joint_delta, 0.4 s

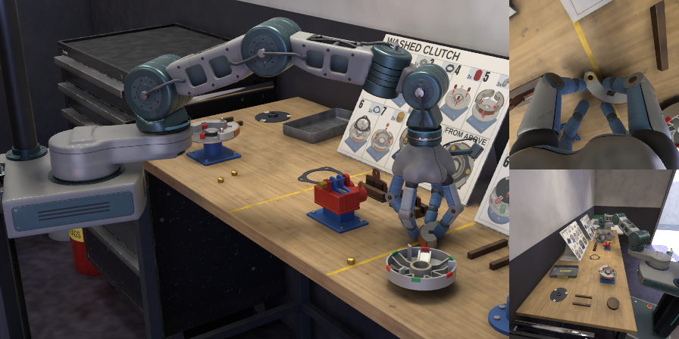R joints 7 31 62 47 1 71 103, 639 -353 21, 0 0 -100, -79 -61 0, 42, tips 0 -30 156, 33 0 157, 0 31 157, -26 0 155. Torso joints 588. Base. Camera 26 -1599 654, 22 91 -35, 97 -25 -5

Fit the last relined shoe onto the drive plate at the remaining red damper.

R500500497500500503500481t500510496i482500493m500482493r511500495 B500500500
